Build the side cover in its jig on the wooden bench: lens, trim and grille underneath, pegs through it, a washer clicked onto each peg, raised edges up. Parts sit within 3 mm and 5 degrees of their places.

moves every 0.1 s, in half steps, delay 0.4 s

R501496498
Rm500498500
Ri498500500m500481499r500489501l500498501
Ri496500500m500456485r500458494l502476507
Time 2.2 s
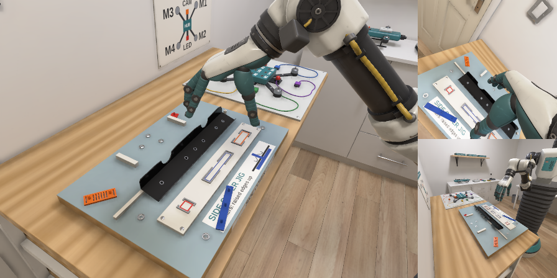C538 R508563350500600500403500524096t515488623i521606624m504606625r487607622l472604602e592558318

Ri495500500m502446462r502437467l506446496
Rm502461457r503452448l507440467
Ri498500500m502484471l505464455
Rl501491467
Rm500499494l500501485
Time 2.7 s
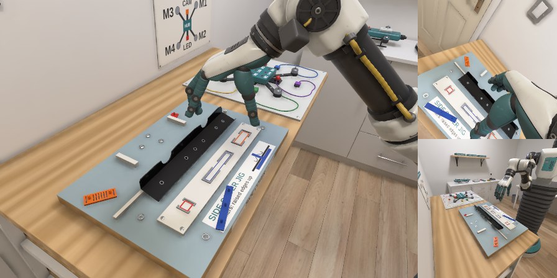C538 R508563350500600500403500524085t515488623i518605624m504570616r487574619l473587608e592558318

Rt500501500i500499500m500500495r500500495
R501496498t500512501i500489501l500501497
R501494498t500515501i500487501
Rt500513498i500485494
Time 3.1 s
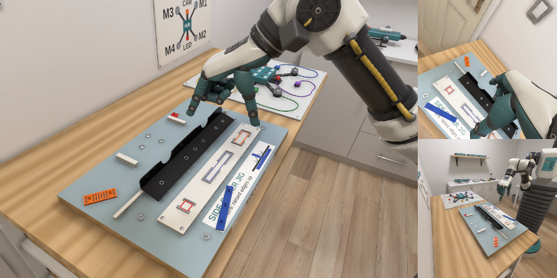C538 R508563350500600500403500524072t515488623i515605624m506543578r490540571l479538564e592558318

R501494498t500511492i500486486
Rt501512484i501488484
Rt501510486i501490490
Rt500511491i501490496
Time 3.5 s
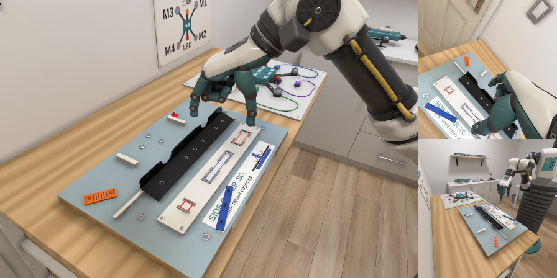C538 R508563350500600500403500524052t515501624i515593625m506543574r490540566l478539559e591558318

Rt501511496i501491499
Rt501507499
R503494495t500502499
hold
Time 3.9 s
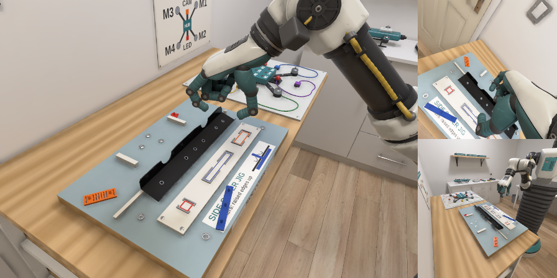C538 R508563350500600500403500524029t516516609i516575608m506543574r490540566l478539559e591557318

R503494495t500501500
Rt500500499i500498500
Rt501508498i502491497m500500498r500501498l501500498
Rt500503499i500497499m500501500r500501500l501500500
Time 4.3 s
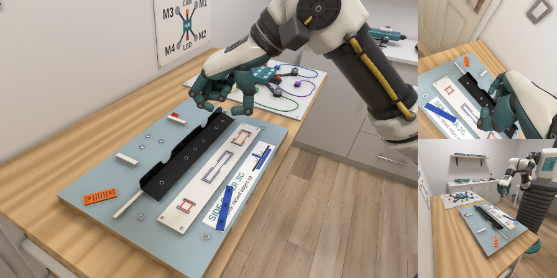C538 R508562350500600500403500524017t517524606i517568608m506543574r490540566l478539559e591557318

Rt500500501i499503501m500500501r500500501
Rl500500501 B504501500
B512503500
B521506501
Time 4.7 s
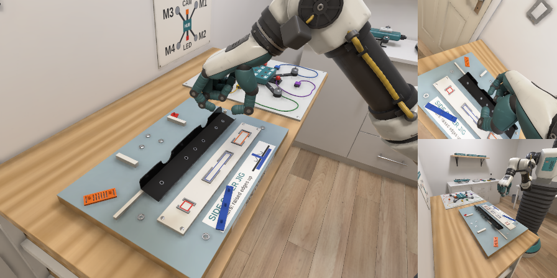C538 R508562350500600500403500524010t517528605i518563606m506543573r490540565l479539558e591557318

B529509501
B535511501
B540512501
B543512502
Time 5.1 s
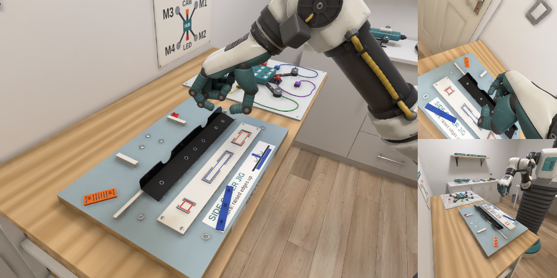C538 R506562350500600500403500524014t517526606i517568608m506543574r490540566l479539559e587557318

B545513502
B545513502
B544513502
B541512502
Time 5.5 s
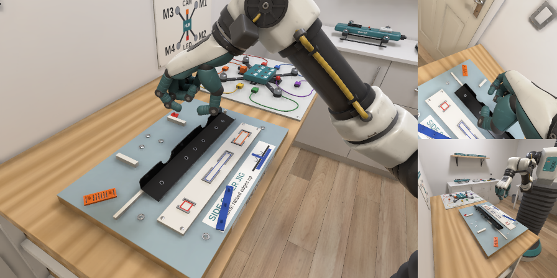C538 R489562348500600500403500524015t517526606i517568608m506543574r490540566l479539559e569557316

B536511501
B530509501
B522506501
B514504500
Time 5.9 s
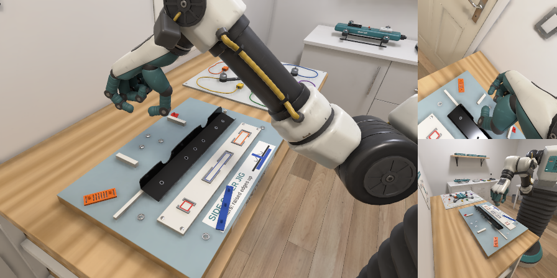C538 R469562347500600500403500523015t517526606i517568608m506543574r490540566l479539559e550557315

hold
hold
hold
hold
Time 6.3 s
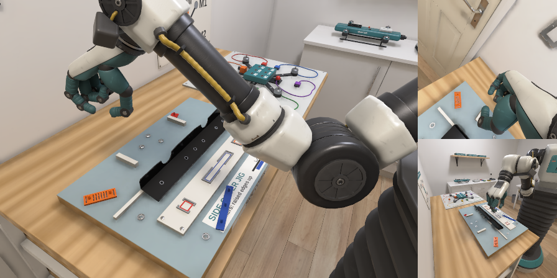C538 R456562345500600500403500523015t517526606i517568608m506543574r490540566l479539559e540558315

hold
hold
hold
hold
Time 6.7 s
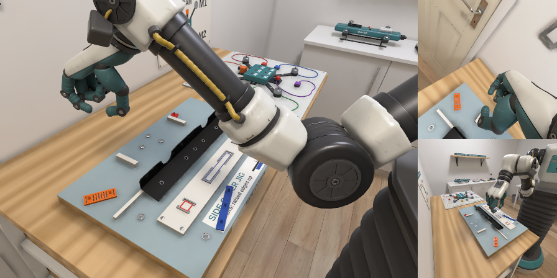C538 R457562345500600500403500523015t517526606i517568608m506543574r490540566l479539559e540558315

hold
hold
hold
R510510524
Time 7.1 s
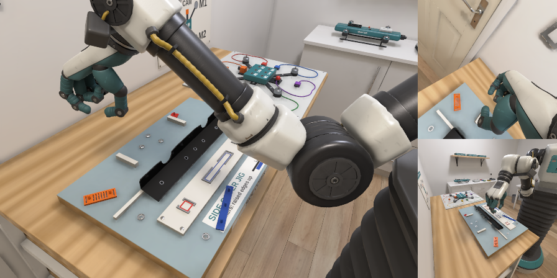C538 R456562345500600500403500523015t517526606i517568608m506543574r490540566l479539559e540557315

R519522555498500500500
R529536586
R532540597496500501500
R536544605496500501500
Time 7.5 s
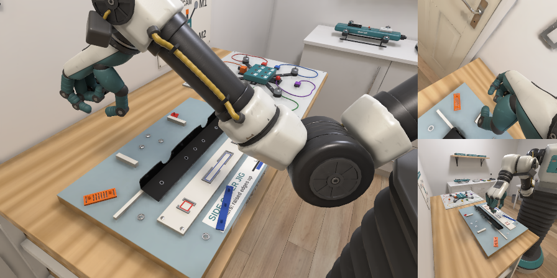C538 R456562346500600500403500523015t517526606i517568608m506543574r490540566l479539559e540558316

R538546606497500503500
R536548605497502503500
R535550603496502501500
R535554601496500501500
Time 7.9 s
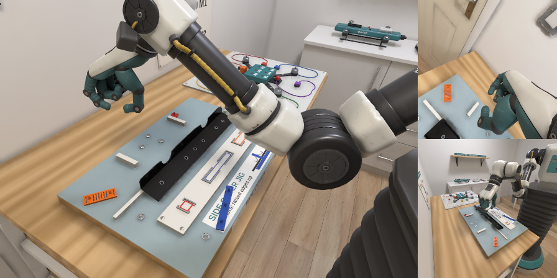C538 R462570363500600498403500523015t517526606i517568608m506543574r490540566l479539559e548564334

R534558597496500501500
R534560597497500503500
R532560597497502503500
R534562599497502503500
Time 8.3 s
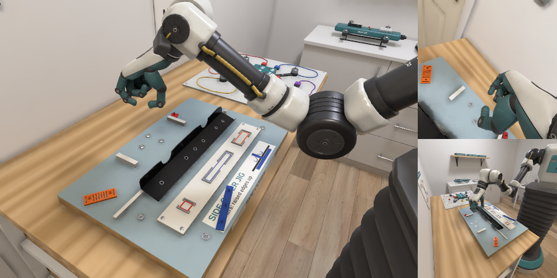C538 R468581384499600495403500523015t517526606i517568608m506543574r490540566l479539559e559565354

R533560593
R527554578498500500500
R519542553
R510524526
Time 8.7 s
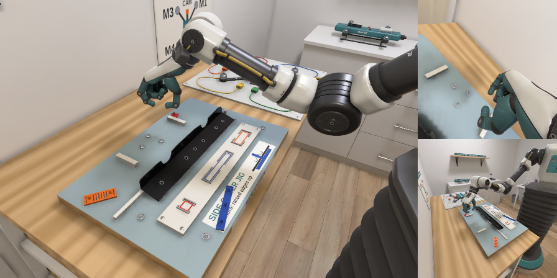C538 R474593404498600492403500524015t517526606i517568608m506543574r490540566l479539559e568562367

hold
R501496498
hold
hold
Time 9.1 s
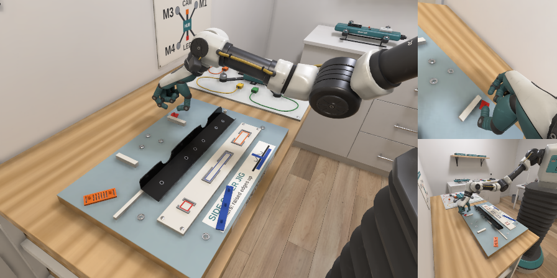C538 R479604419498599490403501524015t517526606i517568608m506543574r490540566l479539559e568558372

R501508498500500502500
R503520497
R503524497
R503518497
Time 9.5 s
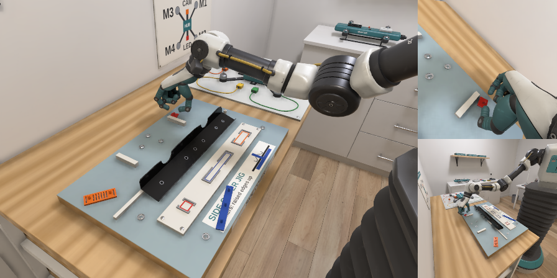C538 R479605419498600490403500524015t517526606i517568608m506543574r490540566l479539559e568558372

R501508498
hold
hold
R501496498t501505500i501495500
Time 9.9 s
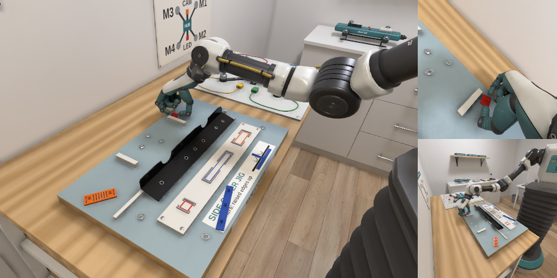C538 R479609419497599490403500523015t517526606i517568608m506543574r490540566l479539559e568559371

R501494498
R501492498i500495500
Rt500502500i500495500
Rt499499499i500498499r500500499
R503492495t500501498i501497497m500500497r500500497l500500498
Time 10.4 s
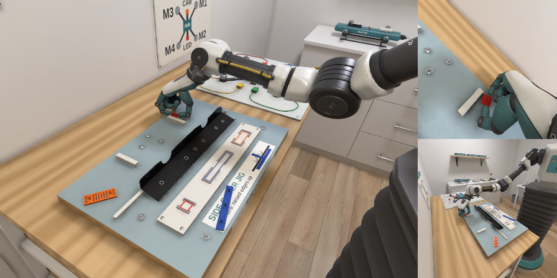C538 R479609419497600490403499523011t517528606i518565608m506543574r490540566l479539559e568559371

R504476483t500503498i501497498
R506456466502502501500t501505499i501496499m500500497r500500497l501500497
R514448437505506503500m500500497r500500497
R517450409505508503500t500504498i500494498m500500497r500500497l501501498
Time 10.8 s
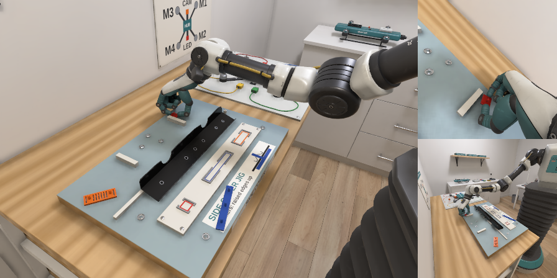C538 R479609419497600490403500524009t517529606i518562608m506543574r490540566l479539559e568559371

R519458392507510504500t500505498m500500497r500500497l500500498
R519460391507510504500
R518470389507510504500m500500497r500500497l500500498
R519476391507510504500
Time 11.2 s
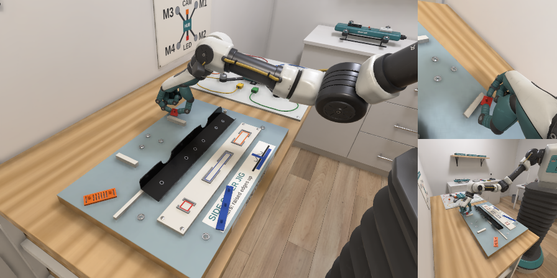C538 R481602411496600493403498526008t518530607i518562608m506543570r490540562l479539556e577564368

R518484389509512502500i501494497m500500497r500501498l500501498
R519486392509510502500
R514490406507508502500
R511492427m500501499r499501499l500501499
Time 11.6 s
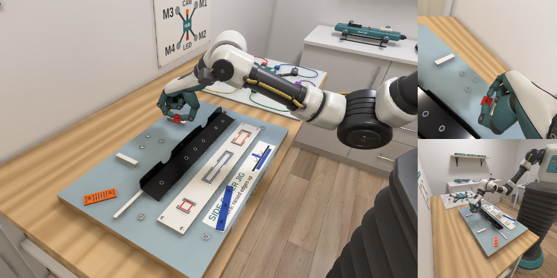C538 R485595390492600498406493533008t518530607i518562608m506543566r491540559l479540553e583574353

R507496461
hold
Rm500501499r500502499
hold
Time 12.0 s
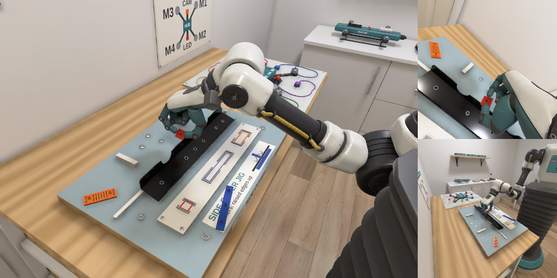C538 R488593370490599504408489538008t518530607i518562608m506543564r491541557l479541552e582580330

hold
R499496496
hold
R499496496
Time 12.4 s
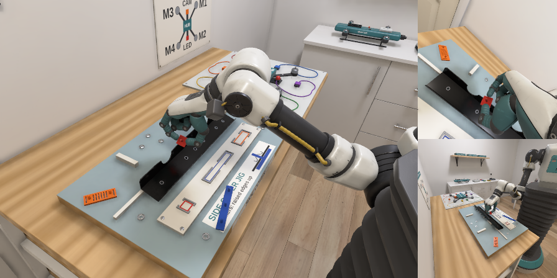C538 R489593368490599504408489538009t518530607i518562608m506545563r490542556l478541551e582581329

hold
hold
hold
B500503499
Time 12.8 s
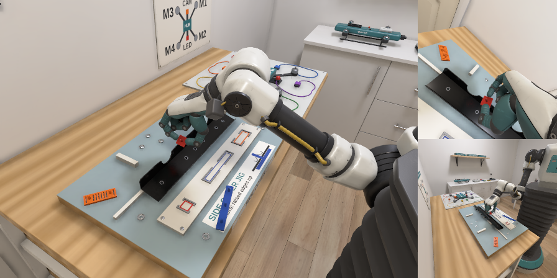C538 R489593367490599504408489538009t518530607i518562608m506545562r490543556l478541551e582581328

B499512495
R499496496 B498525489
B497538483
B497548478
B497554475
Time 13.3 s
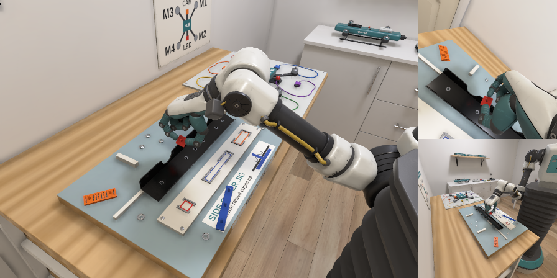C538 R489593367490599504408489538009t518530607i518562608m506545562r490543556l478541551e582581327

B497557474
B496557475
B496552477
B497544480
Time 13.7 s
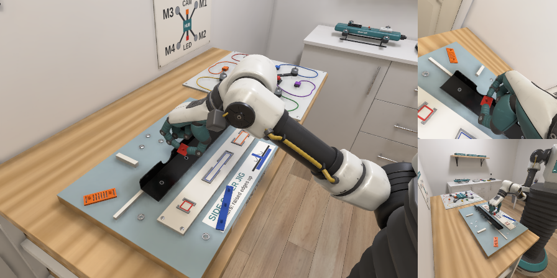C538 R490592355490599505410489543009t518530607i518562608m506545562r490543556l478541551e581580308

B498534484
B499523489
R500500504
hold
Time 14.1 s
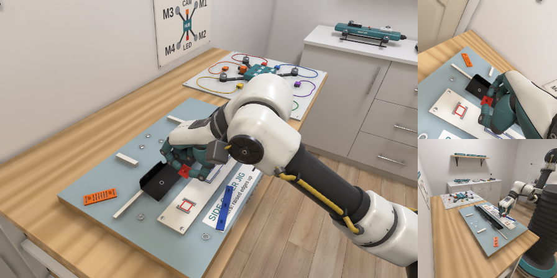C538 R492592339490599506414489549009t518530607i518562608m506545562r490543556l478541551e580581288

hold
hold
hold
hold
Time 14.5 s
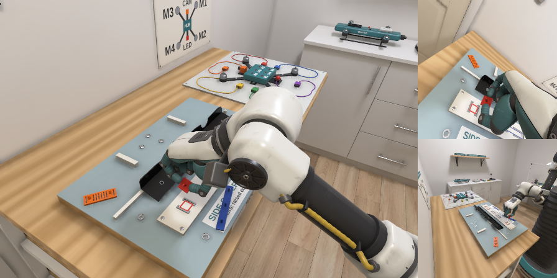C538 R492592334491599506415489552009t518530607i518562608m506545562r490543556l478541551e579580283

hold
hold
hold
R502522499
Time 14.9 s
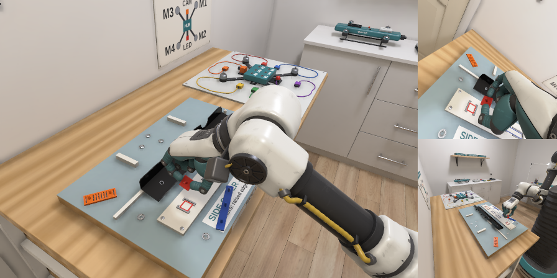C538 R493593335491599506415489552009t518530607i518562608m506545562r490543556l478541551e579580282

R502546499
R503558497
R504550498
R501532497
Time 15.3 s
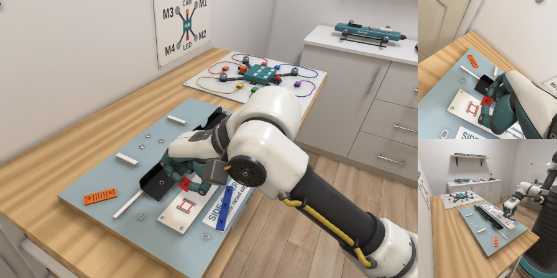C538 R492593335490599506415489552009t518530607i518562608m506545562r490543556l478541551e580581282

hold
hold
hold
hold
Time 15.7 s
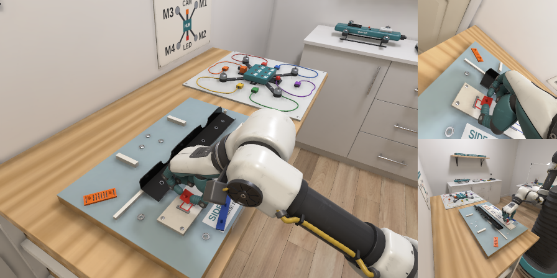C538 R493604335491599506415489552009t518530607i518562608m506545562r490543556l478541551e583581281

Rt499505497
R502496499
hold
R500498500
hold
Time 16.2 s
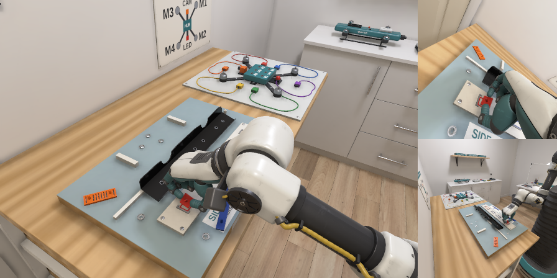C538 R493604335491599506415489552009t518530607i518562608m506545562r490543556l478541551e583581281

hold
hold
R498500496501492497500
R497504493500484496500
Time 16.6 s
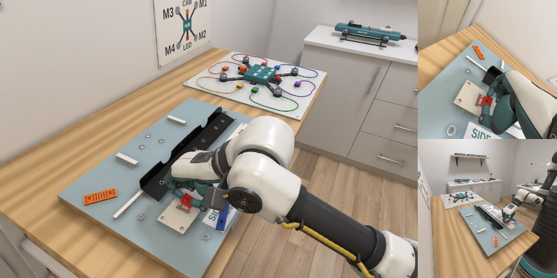C538 R493604335491599506415489552009t517530607i518563608m506545562r490543556l478541551e584581281

R498506494
R500506496
R502502495
hold
R501498493
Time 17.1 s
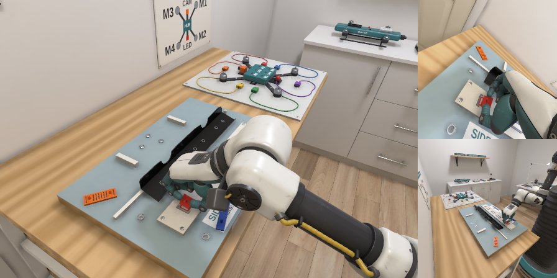C538 R493605335492600505412491546009t517530607i518563608m506545562r490543556l478541551e583581282

R500498494497498499500
R498500496488498498500
R498500501481500495500
R499502503481500495500
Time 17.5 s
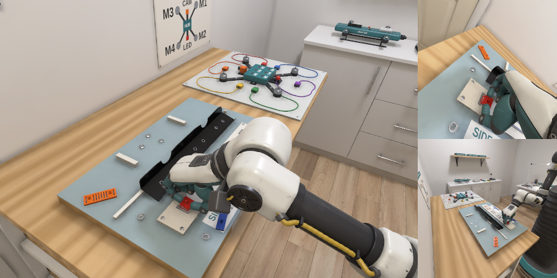C538 R493606334492600505411491546009t517530607i518563608m506545562r490543556l478541551e584581282

R499500503485500495500
R500500500490500497500
hold
hold
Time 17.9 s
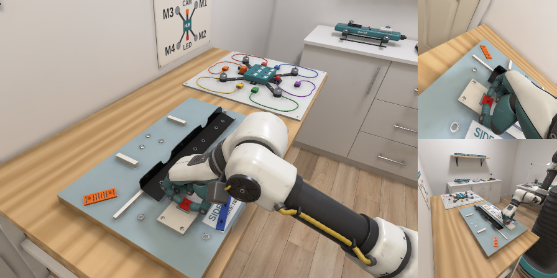C538 R493607334495600495411498546009t517530606i518563608m506545562r490543556l478541551e583580287

R501494497517500504500
R499490498531500507500
R498486496526500506500
R499486498
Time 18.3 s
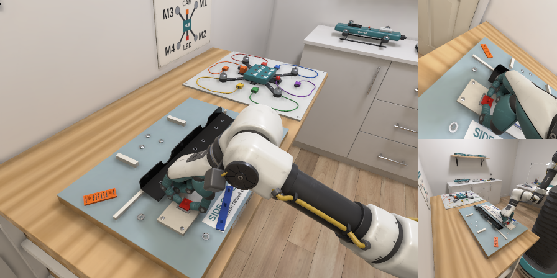C538 R493607334496599491411501546009t517530607i518563608m506545562r490543556l478541551e583580289

hold
hold
R499498498
hold
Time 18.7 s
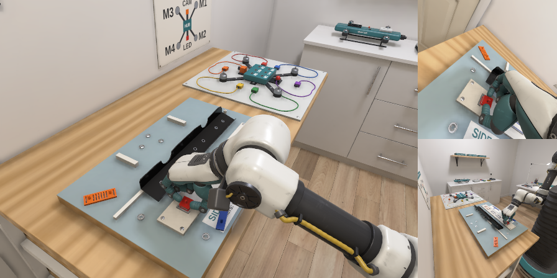C538 R493605334492600505411490545009t517530607i518563608m506545562r490543556l478541551e583581282

hold
hold
R501500497491508504500
R501502497482512509500
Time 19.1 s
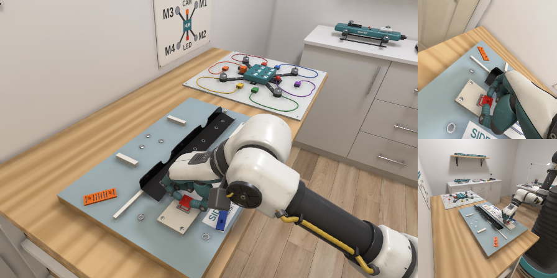C538 R493605335492600505411491545009t517530607i518563608m506545562r490543556l478541551e583581282

R502504499484510509500
R502502499
R501500497
R502498495
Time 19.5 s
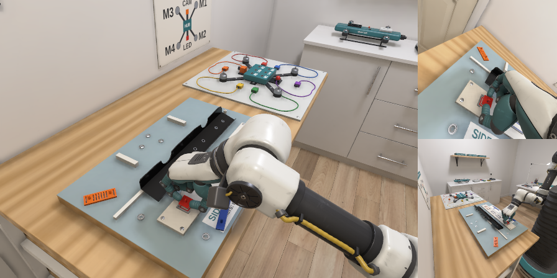C538 R492605334490599500413491549009t517530607i518563608m506545562r490543556l478541551e584581284

R501498493
R499498492497500499500
R498498494488500498500
R499500498481500495500
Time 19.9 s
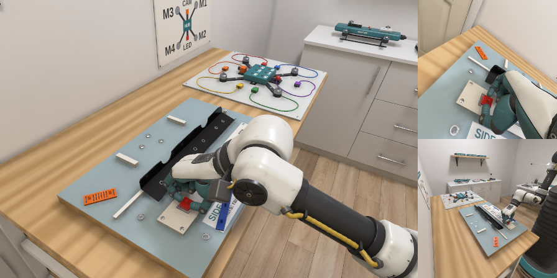C538 R493606334488599497414491551009t517530607i518563608m506545562r490543556l478541551e586581284

R501502502480500493500
R501502502485500495500
R501500502492500497500
hold
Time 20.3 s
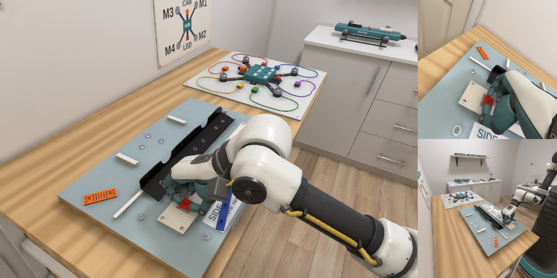C538 R492606333489599490414496551009t517531606i518563608m506545562r490543556l478541551e585581287

hold
hold
R499494498515502505500
R499490498529502508500
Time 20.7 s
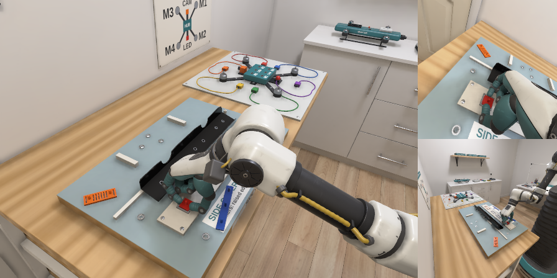C538 R493607334492598483414502551009t517530606i518563608m506545562r490543556l478541551e584580291

R498486496525500507500
R497486497512500504500
hold
hold
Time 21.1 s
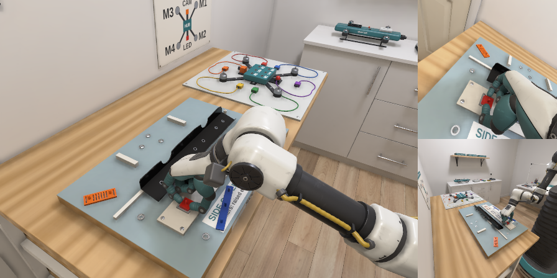C538 R493606334490599492415495552009t517530606i518563608m506545562r490543556l478541551e585581287

hold
R502496499
R501496497
R501498497495500504500
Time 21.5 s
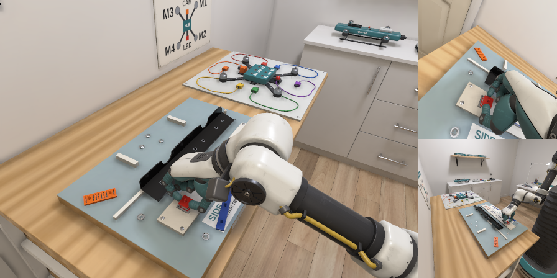C538 R492605334488599497415491552009t517530606i518563608m506545562r490543556l478541551e585581284

R501500497489502509500
R502502499487502510500
R501502497
R501502497496500502500
